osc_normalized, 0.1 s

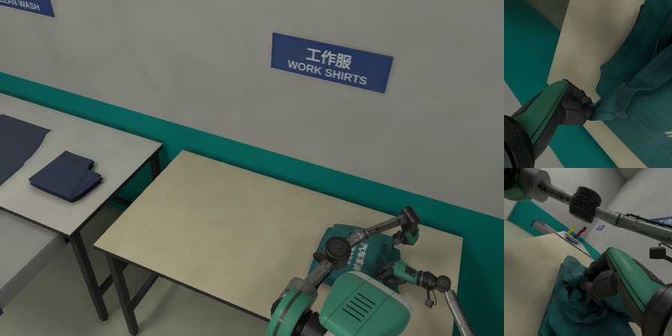R 497 43 933, -12 66 -74, -10 74 67, 0, tips 14 34 124, 21 49 125, 3 49 127, -13 47 121, -28 49 109. L 735 70 929, 33 59 -74, -21 81 55, 0, tips 19 -48 122, 22 -58 127, 5 -45 124, -12 -47 122, -27 -49 109. Base. Camera -627 -118 2336, 63 43 -65, 58 -81 2

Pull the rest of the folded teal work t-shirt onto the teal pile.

[0.002, -0.006, -0.025, 0.000, 0.000, 0.000, 1.00, 0.000, 0.000, 0.000, 0.000, 0.000, 0.000, 0.000, 0.000, 0.000, 0.000, 0.000, 0.000, 0.000, 0.000, 0.000, -0.004, -0.008, -0.031, 0.000, 0.000, 0.000, 1.00, 0.000, 0.000, 0.000, 0.000, 0.000, 0.000, 0.000, 0.000, 0.000, 0.000, 0.000, 0.000, 0.000, 0.000, 0.000, 0.000, 0.000, 0.000]
